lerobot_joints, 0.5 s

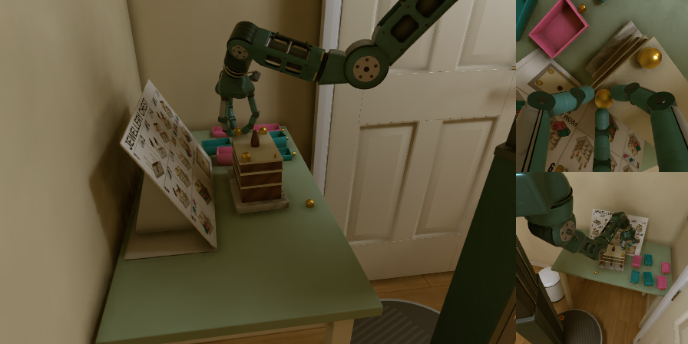R joints -47 31 76 -32 -83 -127, 466 330 955, 0 0 -100, -99 15 1, 25, tips 0 -20 152, 18 10 152, -19 11 153. Torso joints 787. Base. Camera -321 776 1331, 73 -48 -49, -55 -83 -1
{"j1.pos": -46.9, "j2.pos": 30.6, "j3.pos": 75.9, "j4.pos": -32.0, "j5.pos": -82.6, "j6.pos": -127.2, "grip.pos": 17, "thumb_x.pos": 0.0, "thumb_y.pos": -19.6, "thumb_z.pos": 151.6, "index_x.pos": 18.1, "index_y.pos": 10.5, "index_z.pos": 151.7, "middle_x.pos": -19.0, "middle_y.pos": 11.0, "middle_z.pos": 152.5, "t1.pos": 786.6, "forward.pos": 0.0, "left.pos": 0.0, "turn_left.pos": 0.0}

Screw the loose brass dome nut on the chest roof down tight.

{"j1.pos": -43.0, "j2.pos": 25.7, "j3.pos": 83.7, "j4.pos": -11.6, "j5.pos": -71.0, "j6.pos": -163.0, "grip.pos": 11, "thumb_x.pos": 0.0, "thumb_y.pos": -15.2, "thumb_z.pos": 152.5, "index_x.pos": 13.9, "index_y.pos": 7.8, "index_z.pos": 152.6, "middle_x.pos": -13.7, "middle_y.pos": 7.5, "middle_z.pos": 152.6, "t1.pos": 786.6, "forward.pos": -0.1, "left.pos": 0.0, "turn_left.pos": 0.0}
